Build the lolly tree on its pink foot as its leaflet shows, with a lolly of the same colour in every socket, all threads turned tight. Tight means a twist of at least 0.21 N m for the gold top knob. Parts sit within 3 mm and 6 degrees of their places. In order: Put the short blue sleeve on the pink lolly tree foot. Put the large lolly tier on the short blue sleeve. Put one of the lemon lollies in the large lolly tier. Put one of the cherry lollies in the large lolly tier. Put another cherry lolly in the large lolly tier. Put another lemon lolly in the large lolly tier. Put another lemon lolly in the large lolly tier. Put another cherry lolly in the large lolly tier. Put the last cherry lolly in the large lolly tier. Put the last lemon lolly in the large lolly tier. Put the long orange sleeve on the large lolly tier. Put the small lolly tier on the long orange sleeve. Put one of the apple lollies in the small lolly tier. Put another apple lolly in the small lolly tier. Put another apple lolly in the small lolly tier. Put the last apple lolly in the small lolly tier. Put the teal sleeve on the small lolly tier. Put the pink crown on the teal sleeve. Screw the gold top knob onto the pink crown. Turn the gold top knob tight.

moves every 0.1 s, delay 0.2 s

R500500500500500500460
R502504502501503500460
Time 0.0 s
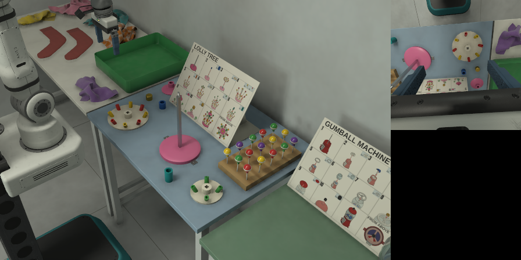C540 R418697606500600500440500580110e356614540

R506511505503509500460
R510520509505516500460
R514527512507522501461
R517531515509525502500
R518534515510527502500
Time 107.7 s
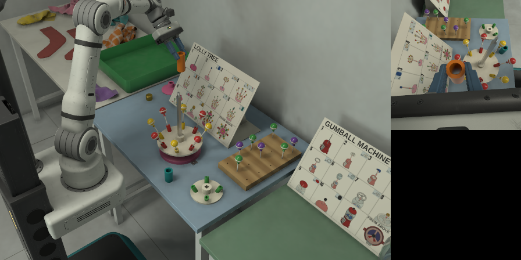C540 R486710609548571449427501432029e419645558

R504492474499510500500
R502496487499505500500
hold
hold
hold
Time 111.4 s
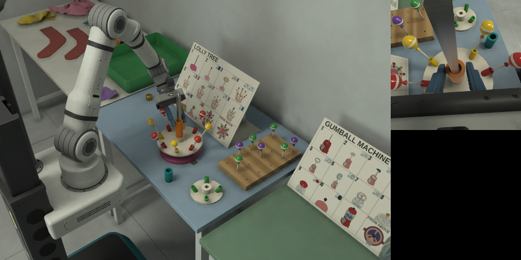C540 R483764574535571439413500450040e429650562

hold
hold
hold
R496491507
R493482516500501500504
R499475524502504500500
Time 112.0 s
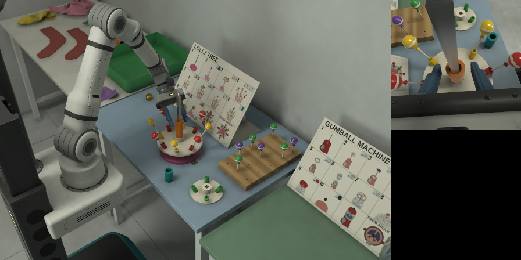C540 R483763575535571439413500450051e429650562

R510472529505507500500
R528474528508513500500
R542478521509518499500
R548485500509521500500
R547490478509523500500
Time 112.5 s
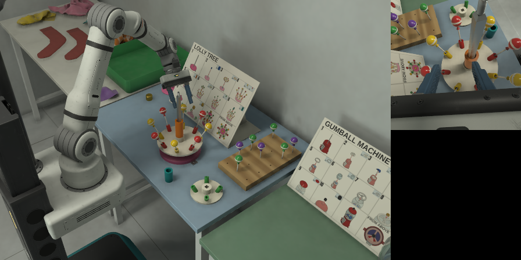C540 R490749588526576441407504464055e429649561

R542493462509522500500
R536498455507521500500
R530502450505521500500
R526506448504521501500
R522511447503521502500
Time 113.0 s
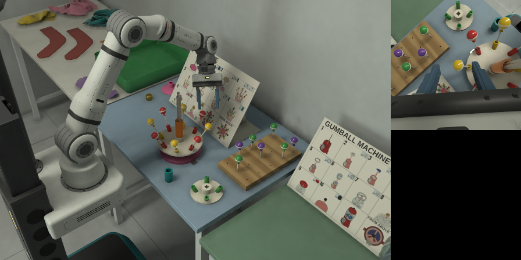C540 R512746572502585447400506506055e444653554

R516518447502522502500
R507527448500522502500
R500533450499522503500
R493538454498521503500
R489540459498520503500
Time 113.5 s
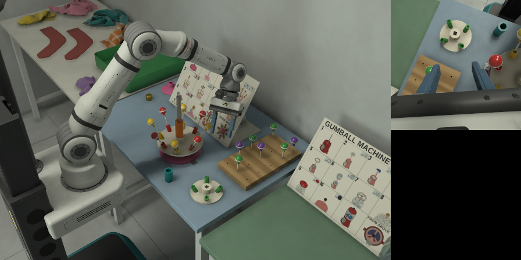C540 R521756543478586455411501546055e458656541

R486539464497518503500
R486536468497516503500
R489528477498512502500
R493518485498508501500
R496509492
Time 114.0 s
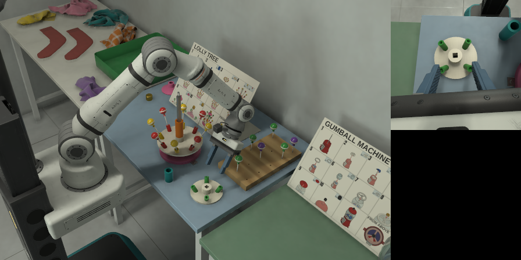C540 R514777523458583462432499574055e470665532

hold
hold
hold
hold
R497508498
R493516496
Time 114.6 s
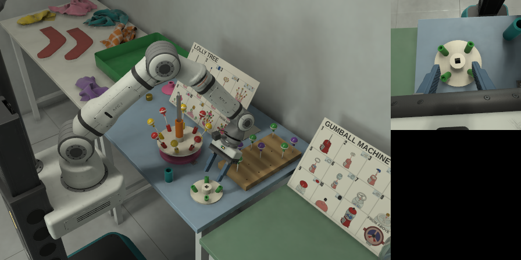C540 R513780520456582463436500577055e473667530

R491522494
R491523494
R491522494
R493518495500500500471
R495511496
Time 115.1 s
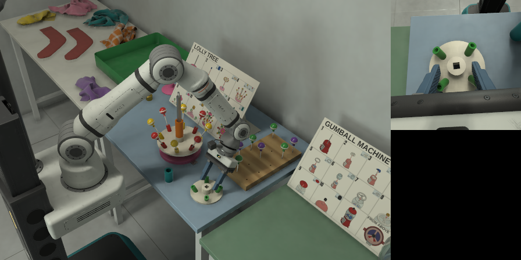C540 R509790517456582463436500577055e475670530

hold
R499501500
hold
R500500500
hold
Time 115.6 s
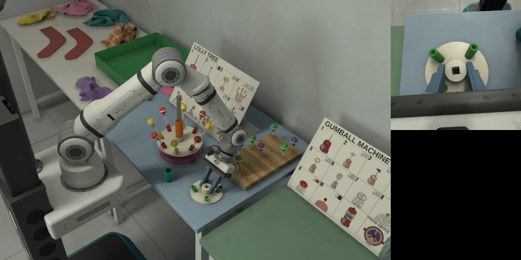C540 R507794516456582463436500577035e477672529

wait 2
R500488500
R499474502
R496459507500501500500
R493449512500502500500
R491444518500502500500
R488443523500502501500
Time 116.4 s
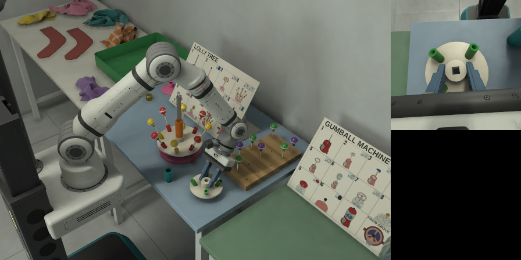C540 R506784517456582463436500577035e472666529

R486444526500503501500
R486445528500503501500
R485446529500503501500
R485447530499503501500
R484447531
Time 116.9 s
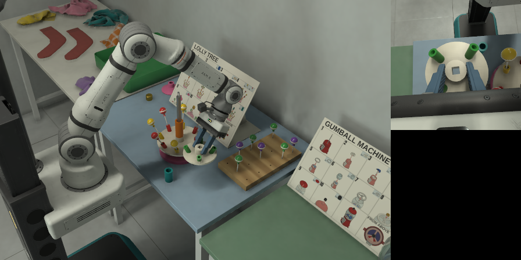C540 R500754530455582466439500580035e453651531

R484448532500502500500
R485452530500503500500
R487457527500503501500
R491467520
R493478513500501501500
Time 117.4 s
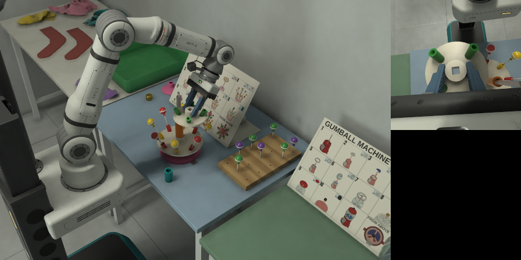C540 R492725547453582467443501582035e439643533

R496489507
hold
hold
hold
R497500510
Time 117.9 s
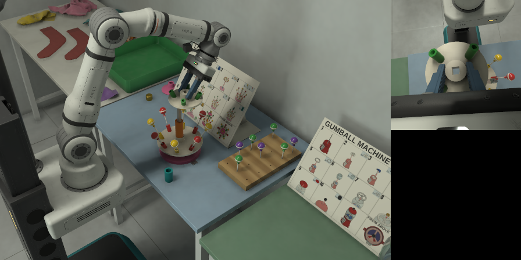C540 R488715553452582468444500583035e435642534

R493500521
R490500530
R489501535
R489504534
R490507530
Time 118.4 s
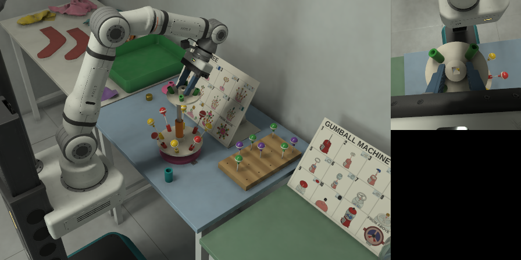C540 R485715563452582468444500583035e436643538

R494511518
R497516507
R499517502
R500514500
R500508500
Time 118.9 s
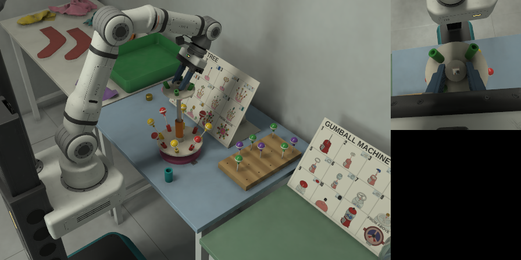C540 R482720574452581468444500583035e437645543

hold
hold
R500506500
R500514499
R500519499
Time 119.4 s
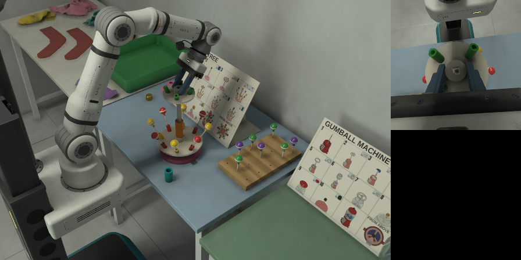C540 R482724574452581468444500583035e438645543

R500522499
R501529499
R501535499
R501537499
R500536499
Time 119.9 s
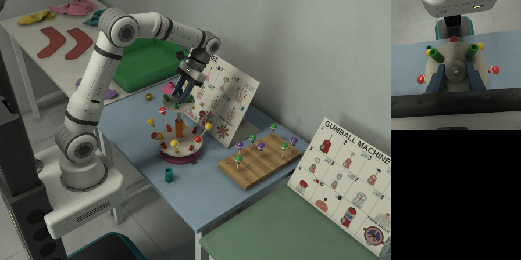C540 R482736574451581468444500583035e441647546

R500529499
R500521499
R500514499
R501510499
R501505499
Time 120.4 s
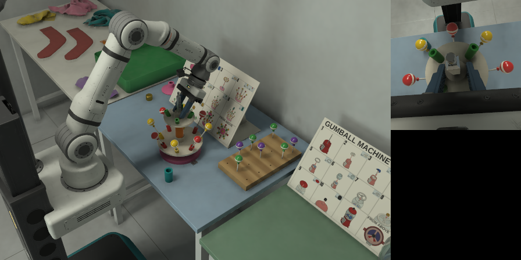C540 R482753574452581468444500583035e447652550

hold
hold
R501500499500500500521
hold
hold
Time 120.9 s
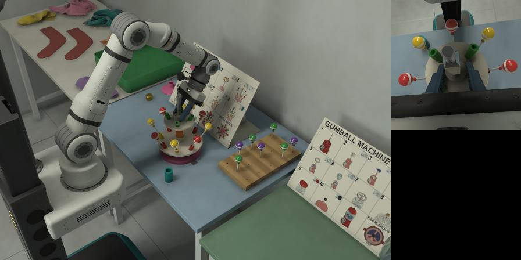C540 R482755574452581468444500583035e448653550

R500499500
hold
hold
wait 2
R505491504
R512482506500500499487
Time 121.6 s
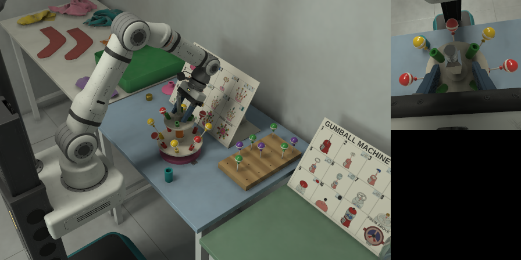C540 R482755574452581468444500583056e448653550

R521478503501500498500
R529479496502501496500
R537488483504502492500
R542499470505503489500
R544507464506503488500
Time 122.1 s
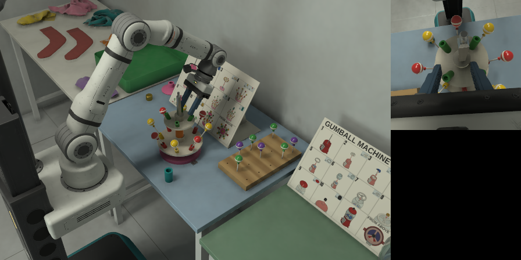C540 R491747575454584470445500583046e449653549

R544513465506503488500
R542518466506503487500
R542522466507504487500
R541525467507504488500
R540527469507503488500
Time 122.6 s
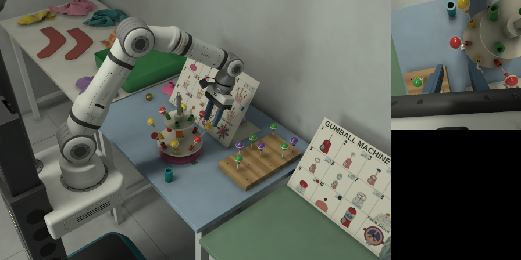C540 R514751557472594481450502587043e453652538

R535527473506503488500
R530524476505503490500
R523518482504502493500
R515513488503501495500
R507506495
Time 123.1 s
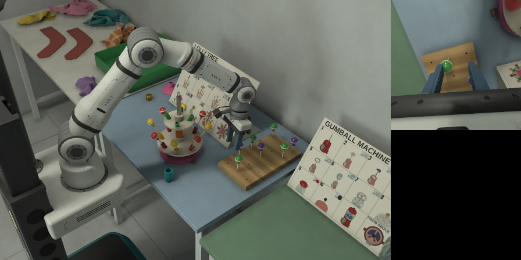C540 R534764541491599494457501590043e462656529

hold
R500500500
hold
hold
hold
R500511500
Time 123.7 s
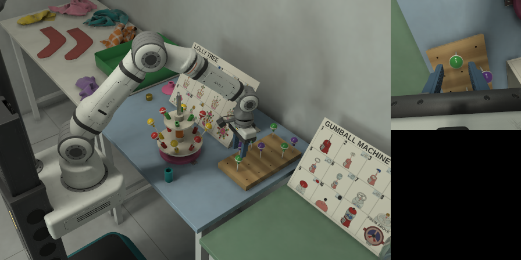C540 R538768538496600497458501591043e464658527

R500521500
R500525500
R500522500500500499478
R499514500
R500506500
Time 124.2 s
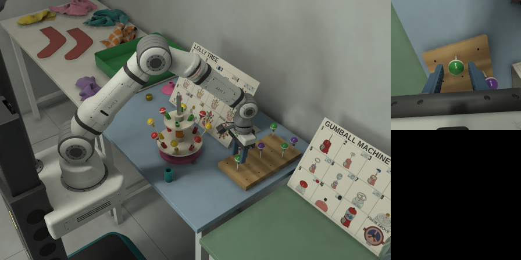C540 R538776538496600497458501591043e467661528

hold
hold
hold
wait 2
R500489500
R500476500
